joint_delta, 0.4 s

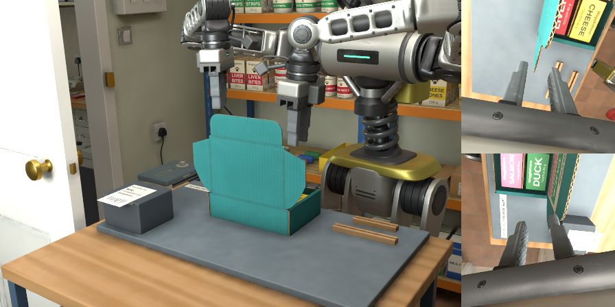R joints 103 36 -83 95 -78 102 -58, 448 -140 1150, 2 3 -100, 87 49 3, 28. L joints 118 28 -111 97 -64 77 -17, 442 81 1102, 1 -8 -100, -99 -17 0, 28. Torso joints 470. Base. Camera 1268 749 1390, -66 -69 -29, -71 70 -4

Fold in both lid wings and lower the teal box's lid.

R437533478430468440580500 L493506498505493490499500 B500500500
